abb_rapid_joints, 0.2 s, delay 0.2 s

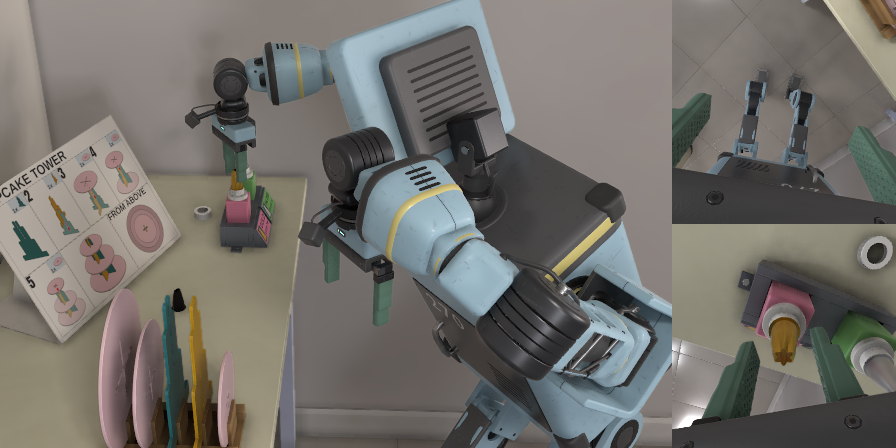R joints 85 129 -65 100 110 -85 -25, 179 -682 161, 0 1 -100, -1 -100 -1, 42. L joints 154 20 -81 100 -52 103 -93, 363 47 345, 0 0 -100, 0 -100 0, 110. Torso joints 390. Base. Camera 969 937 1096, -47 -72 -51, -84 54 0
T_ROB_R: MoveAbsJ [85.2,129.4,-65.0,100.1,110.3,-85.3,-25.3], vmax, fine, tool0;
T_ROB_R: g_MoveTo 42.1;
T_ROB_L: MoveAbsJ [153.9,20.4,-80.6,100.3,-52.1,103.3,-92.6], vmax, fine, tool0;
T_ROB_L: g_MoveTo 110.0;
Set_torso [390.4];
Set_base [0.0,0.0,0.0];

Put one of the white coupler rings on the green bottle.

T_ROB_R: MoveAbsJ [83.9,125.1,-56.3,89.2,109.2,-95.2,-51.1], vmax, fine, tool0;
T_ROB_R: g_MoveTo 57.1;
T_ROB_L: MoveAbsJ [153.9,20.3,-80.6,100.1,-52.1,103.3,-92.7], vmax, fine, tool0;
